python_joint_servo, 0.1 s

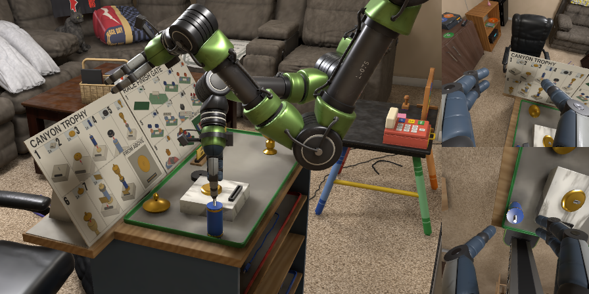R joints -43 30 68 37 -83 113, 470 232 952, -1 0 -100, 36 -93 0, 67, tips 0 -42 146, 12 41 147, -12 42 147. L joints 20 17 123 48 -90 82, 648 320 1229, 81 14 -57, 17 -98 0, 87, tips 0 53 146, 12 -51 147, -12 -52 147. Torso joints 726. Base. Camera -16 1388 1614, 34 -84 -41, -93 -37 -1
right.servo_j([-0.751, 0.529, 1.192, 0.645, -1.450, 1.967])
right.gripper.move(0.067)
right.move_thumb(0.000, -0.042, 0.146)
right.move_index(0.012, 0.041, 0.147)
right.move_middle(-0.012, 0.042, 0.147)
left.servo_j([0.348, 0.301, 2.142, 0.835, -1.579, 1.434])
left.gripper.move(0.087)
left.move_thumb(0.000, 0.053, 0.146)
left.move_index(0.012, -0.051, 0.147)
left.move_middle(-0.012, -0.052, 0.147)
torso.move(0.726)
base.move(0.000, 0.000, 0.000)

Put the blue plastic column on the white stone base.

right.servo_j([-0.754, 0.528, 1.184, 0.647, -1.438, 1.963])
right.gripper.move(0.066)
right.move_thumb(0.000, -0.043, 0.146)
right.move_index(0.012, 0.042, 0.147)
left.move_index(0.012, -0.052, 0.147)
